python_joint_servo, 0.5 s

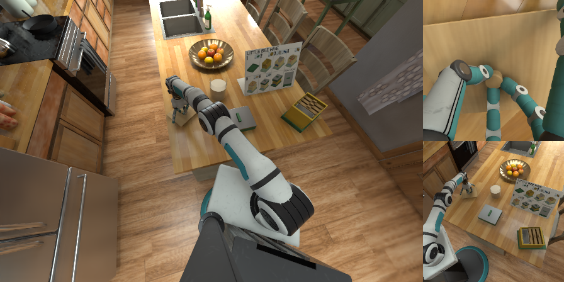R joints -51 80 34 0 66 136, 527 579 41, 0 0 -100, 9 -100 0, 17, tips 0 -15 146, 100 -33 139, 10 14 146, -11 14 146, -99 -32 140. Torso joints 856. Base. Camera 1 209 859, 40 12 -91, 29 -96 0
arm.servo_j([-0.891, 1.398, 0.595, 0.000, 1.145, 2.369])
arm.gripper.move(0.017)
arm.move_thumb(0.000, -0.015, 0.146)
arm.move_index(0.100, -0.033, 0.139)
arm.move_middle(0.010, 0.014, 0.146)
arm.move_ring(-0.011, 0.014, 0.146)
arm.move_little(-0.099, -0.032, 0.140)
torso.move(0.856)
base.move(0.000, 0.000, 0.000)

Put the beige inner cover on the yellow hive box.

arm.servo_j([-0.891, 1.351, 0.624, 0.001, 1.163, 2.369])
arm.gripper.move(0.003)
arm.move_thumb(0.000, 0.013, 0.126)
arm.move_index(0.091, -0.030, 0.144)
arm.move_middle(-0.004, -0.007, 0.129)
arm.move_ring(0.004, -0.006, 0.129)
arm.move_little(-0.091, -0.030, 0.145)
